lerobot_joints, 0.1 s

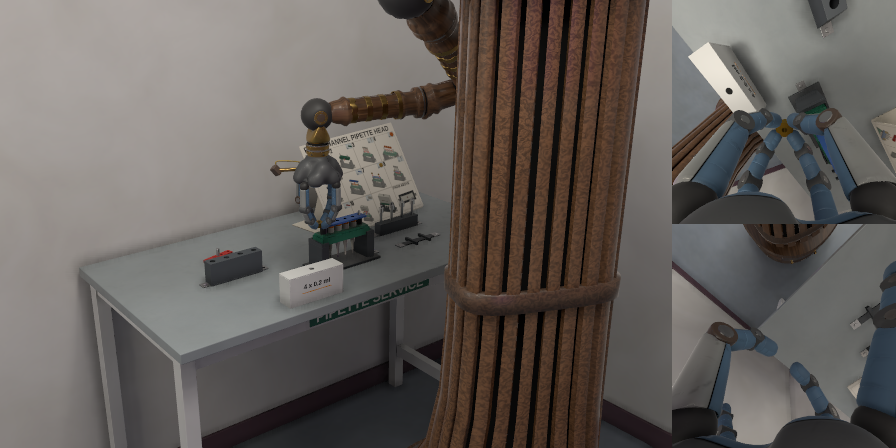R joints 59 -12 -57 120 -11 -113 -32, 471 -206 169, 0 -1 -100, 91 42 0, 32, tips 0 -25 163, 146 0 157, 0 26 163, -146 0 157. L joints -52 57 131 132 -39 -88 127, 329 387 167, 0 0 -100, 77 64 0, 19, tips 0 20 179, 19 0 179, 0 -18 179, -20 0 179. Torso joints 590. Base. Camera -1631 800 909, 91 -21 -35, -23 -97 -1
{"right_j1.pos": 59.2, "right_j2.pos": -11.8, "right_j3.pos": -57.1, "right_j4.pos": 120.4, "right_j5.pos": -11.2, "right_j6.pos": -113.2, "right_j7.pos": -31.9, "right_grip.pos": 16, "right_thumb_x.pos": 0.0, "right_thumb_y.pos": -25.3, "right_thumb_z.pos": 162.6, "right_index_x.pos": 145.8, "right_index_y.pos": 0.0, "right_index_z.pos": 157.5, "right_middle_x.pos": -0.1, "right_middle_y.pos": 26.0, "right_middle_z.pos": 163.1, "right_ring_x.pos": -145.9, "right_ring_y.pos": 0.0, "right_ring_z.pos": 157.5, "left_j1.pos": -52.4, "left_j2.pos": 56.8, "left_j3.pos": 130.9, "left_j4.pos": 131.8, "left_j5.pos": -39.4, "left_j6.pos": -87.6, "left_j7.pos": 126.7, "left_grip.pos": 10, "left_thumb_x.pos": 0.0, "left_thumb_y.pos": 19.8, "left_thumb_z.pos": 178.6, "left_index_x.pos": 18.7, "left_index_y.pos": 0.2, "left_index_z.pos": 179.0, "left_middle_x.pos": 0.1, "left_middle_y.pos": -18.4, "left_middle_z.pos": 179.0, "left_ring_x.pos": -19.6, "left_ring_y.pos": 0.3, "left_ring_z.pos": 178.7, "t1.pos": 590.1, "forward.pos": 0.0, "left.pos": 0.0, "turn_left.pos": 0.0}

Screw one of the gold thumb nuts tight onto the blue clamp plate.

{"right_j1.pos": 59.2, "right_j2.pos": -11.8, "right_j3.pos": -57.2, "right_j4.pos": 120.5, "right_j5.pos": -11.2, "right_j6.pos": -113.4, "right_j7.pos": -31.9, "right_grip.pos": 16, "right_thumb_x.pos": 0.0, "right_thumb_y.pos": -25.4, "right_thumb_z.pos": 162.6, "right_index_x.pos": 145.3, "right_index_y.pos": 0.0, "right_index_z.pos": 157.8, "right_middle_x.pos": -0.1, "right_middle_y.pos": 26.1, "right_middle_z.pos": 163.1, "right_ring_x.pos": -146.7, "right_ring_y.pos": 0.0, "right_ring_z.pos": 157.1, "left_j1.pos": -55.6, "left_j2.pos": 62.5, "left_j3.pos": 129.0, "left_j4.pos": 132.0, "left_j5.pos": -44.0, "left_j6.pos": -83.9, "left_j7.pos": 133.5, "left_grip.pos": 2, "left_thumb_x.pos": 0.0, "left_thumb_y.pos": 10.7, "left_thumb_z.pos": 174.2, "left_index_x.pos": 3.4, "left_index_y.pos": 0.4, "left_index_z.pos": 170.7, "left_middle_x.pos": 0.3, "left_middle_y.pos": -3.1, "left_middle_z.pos": 170.6, "left_ring_x.pos": -5.5, "left_ring_y.pos": 0.1, "left_ring_z.pos": 171.3, "t1.pos": 589.1, "forward.pos": 0.0, "left.pos": -0.1, "turn_left.pos": 0.0}
